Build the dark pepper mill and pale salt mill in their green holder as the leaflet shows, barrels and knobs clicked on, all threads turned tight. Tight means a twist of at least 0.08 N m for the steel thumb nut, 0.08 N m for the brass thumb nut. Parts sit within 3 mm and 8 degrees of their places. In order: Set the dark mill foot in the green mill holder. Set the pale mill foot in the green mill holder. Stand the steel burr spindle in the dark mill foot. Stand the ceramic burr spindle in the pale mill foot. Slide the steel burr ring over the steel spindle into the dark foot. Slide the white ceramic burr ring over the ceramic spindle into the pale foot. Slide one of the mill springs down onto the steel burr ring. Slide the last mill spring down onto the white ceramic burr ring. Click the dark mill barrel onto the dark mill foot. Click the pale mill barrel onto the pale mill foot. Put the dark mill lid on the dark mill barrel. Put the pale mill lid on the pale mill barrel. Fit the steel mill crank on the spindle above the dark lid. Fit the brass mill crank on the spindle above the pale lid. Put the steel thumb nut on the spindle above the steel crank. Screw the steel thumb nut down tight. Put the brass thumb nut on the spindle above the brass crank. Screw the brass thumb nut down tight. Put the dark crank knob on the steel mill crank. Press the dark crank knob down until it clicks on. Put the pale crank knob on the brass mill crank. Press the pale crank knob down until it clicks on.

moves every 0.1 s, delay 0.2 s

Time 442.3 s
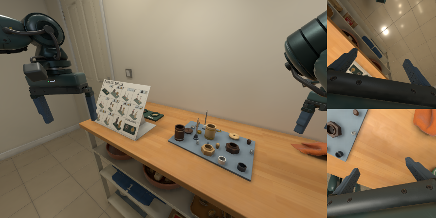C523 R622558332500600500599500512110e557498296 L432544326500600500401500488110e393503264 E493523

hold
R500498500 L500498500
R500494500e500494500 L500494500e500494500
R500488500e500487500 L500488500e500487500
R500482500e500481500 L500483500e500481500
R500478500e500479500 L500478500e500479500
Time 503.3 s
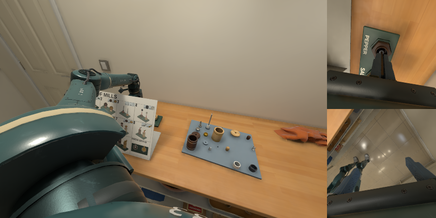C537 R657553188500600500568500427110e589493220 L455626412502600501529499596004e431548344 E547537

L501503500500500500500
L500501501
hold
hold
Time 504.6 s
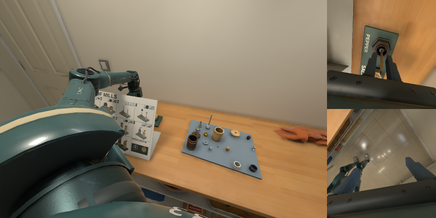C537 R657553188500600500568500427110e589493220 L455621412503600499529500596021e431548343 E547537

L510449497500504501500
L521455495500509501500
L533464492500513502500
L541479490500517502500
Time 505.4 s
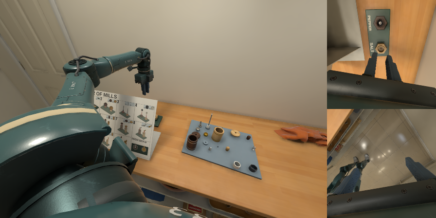C537 R657553188500600500568500427110e589493220 L475593407499600501555500584021e432540344 E547537

L544505489501519501500
L545505488501519501500
L545504488502519501500
L545504489502518501500
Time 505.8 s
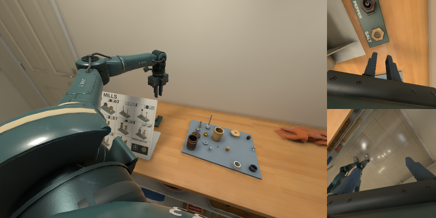C537 R657553188500600500568500427110e589493220 L494595402497600503576500565021e440538347 E547537

L544505489502518501500
L544505489502519500500
L544505489502519500500
L545504489502519500500
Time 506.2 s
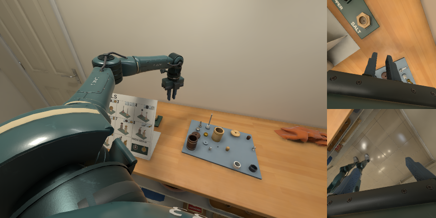C537 R657553188500600500568500427110e588493220 L513596397497600507591500542021e452538349 E547537

L545504488502518500500
L545505488502518500500
L545505489502519500500
L545504489502519500500e535498495
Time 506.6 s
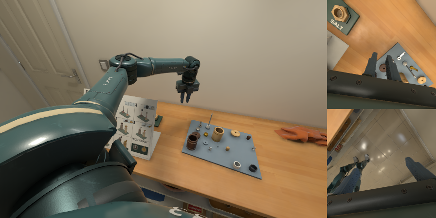C537 R657553188500600500568500427110e589493220 L532598392499599511599499516021e465538350 E547537

L546504489503519500500e535500493
L546504489503519500500e536503491
L545506488502518499500
L542506489502517499500
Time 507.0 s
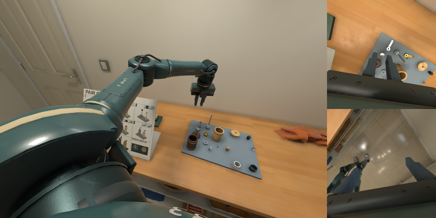C537 R657553188500600500568500427110e589493220 L551600387502599514599500487021e480539348 E547537

L538509490502516499500
L525513494502511499500
L511515497
L503510500500501500500
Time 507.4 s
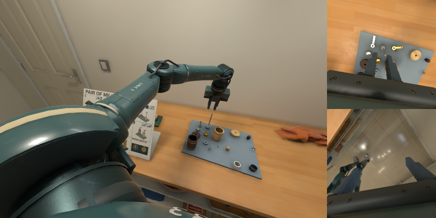C537 R657552188500600500568500427110e588493220 L568603382507599516593499464021e495542343 E547537

hold
hold
hold
L499506500
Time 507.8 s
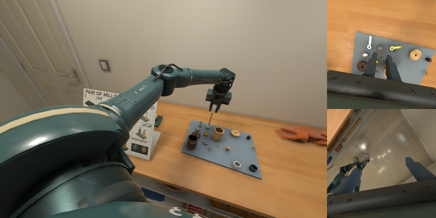C537 R657552188500600500568500427110e588493220 L570607382507599516592500462021e498544342 E547537

L499513499
L499523499
L500529499
L500533499
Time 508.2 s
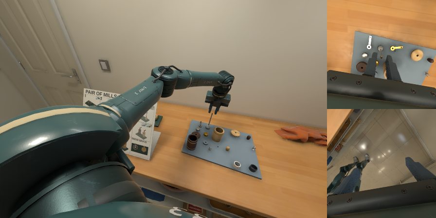C537 R657552188500600500568500427110e589493219 L569610382507598516592500462021e498545342 E547537

L500531500
L500524500
L500516500
L500509500
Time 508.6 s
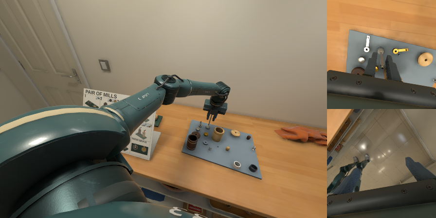C537 R657552188500600500568500427110e589493219 L569624381507599516593500462021e500552340 E547537

L500504500
hold
hold
L500500500500500500478
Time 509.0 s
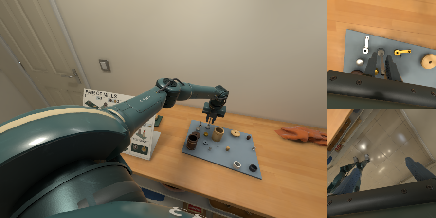C537 R657552188500600500568500427110e589493219 L569627381507599516593500462021e501555340 E547537

hold
hold
hold
hold
hold
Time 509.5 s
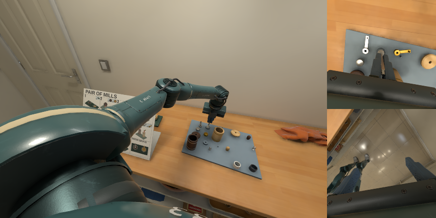C537 R657552188500600500568500427110e589493219 L569627381507599516593500462005e501555340 E547537

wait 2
L500492500
L498485501
L488482503500505500500
L477485506500511500500
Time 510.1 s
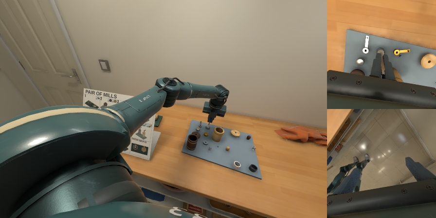C537 R657552188500600500568500427110e588493219 L569625381507598516593500462004e500554340 E547537

L468489509500516500500
L464494509499518500500
L463496509499519500500
L463496509500519500500
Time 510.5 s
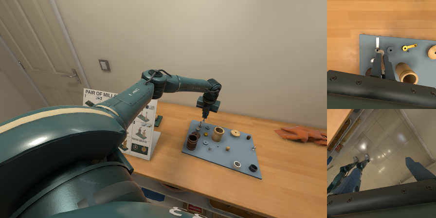C537 R657552188500600500568500427110e589493219 L559619384510598515584500447004e489549345 E547537

L462496509500518500500
L462496509499518500500
L463496509499519500500
L463496510500519500500
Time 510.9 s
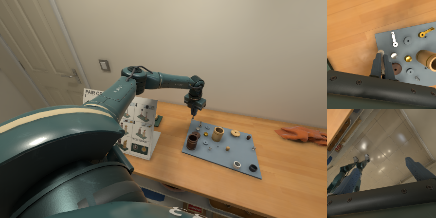C537 R657552188500600500568500427110e589493219 L541617389514598511564499423004e467548350 E547537

L462496509500519500500
L462496509500518500500
L462497509500518500500
L462497509499519500500e476496497
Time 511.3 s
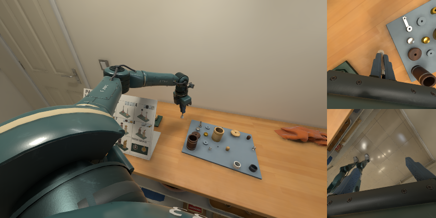C537 R657552188500600500568500427110e589493219 L527616392517598507544499410004e457547350 E547537

L462496509499519501500
L462495510500519500500
L462496509500519500500
L462496509500519500500
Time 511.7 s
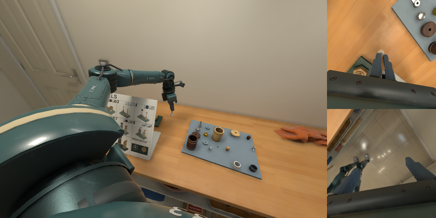C537 R657553188500600500568500427110e589493219 L511614396518598502518499402004e445546348 E547537

L462496509500519500500
L462497509500518500500
L464498509500517501500
L468501508500516501500
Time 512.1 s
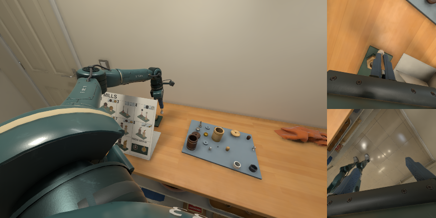C537 R657553188500600500568500427110e589493220 L495613400519598497490499400004e437547346 E547537

L479508505500511500500
L490514502500505500500
L497511501
hold
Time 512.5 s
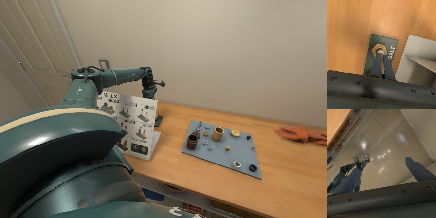C537 R657553188500600500568500427110e589493220 L484615403518598494472499404004e433547344 E547537

hold
hold
L500507501
L499514501501501501500
L499517501
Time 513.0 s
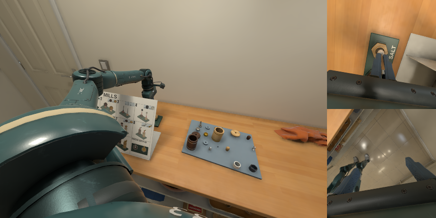C537 R657553188500600500568500427110e589493220 L483617403517598494471499404004e434548344 E547537

L500515500
L500512500
L499510500
hold
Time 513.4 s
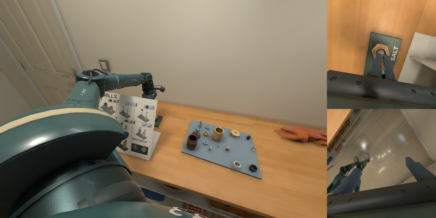C537 R657553188500600500568500427110e589493219 L483623404516599495470500405004e435550345 E547537

L500502500
hold
hold
L500501500500500500517
hold
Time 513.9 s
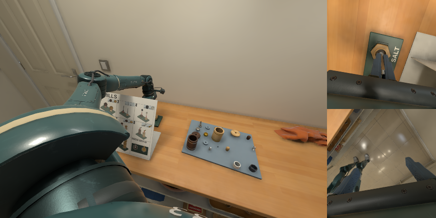C537 R657553188500600500568500427110e589493220 L483625404517598495470500404004e436551345 E547537

hold
hold
L500495500
L500487500
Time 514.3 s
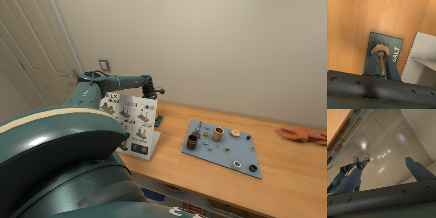C537 R657553188500600500568500427110e589493219 L483626404516599495470500404021e436551345 E547537

L500474500
L501460500
L504450498
L509447494
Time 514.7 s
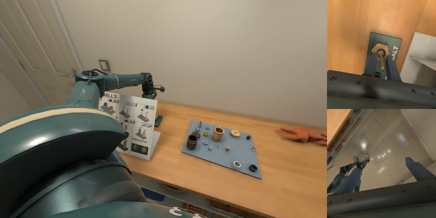C537 R657553188500600500568500427110e589493219 L483620404516599495470500404021e434549345 E547537

L519455486500501500520e499487499
L533469477500502500500e503489501
L541486470499503500500
L545502467499503500500
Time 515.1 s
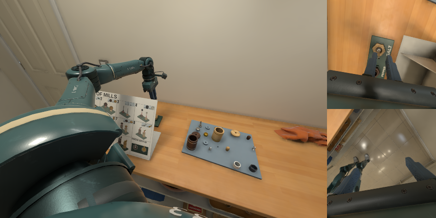C537 R657553188500600500568500427110e589493220 L487600401517598495470500405021e432544344 E547537

L545511467500503500500
L545515467500503499500
L544516467500503499500
L545516467499503499500e524501507
